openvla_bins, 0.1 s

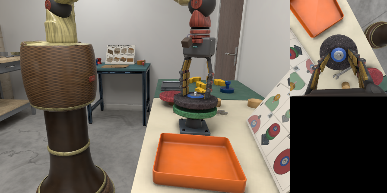R 174 -18 716, 0 96 29, -78 -18 59, 69. Camera 324, 0 -96 -28

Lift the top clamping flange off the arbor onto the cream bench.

128 128 128 128 128 128 95
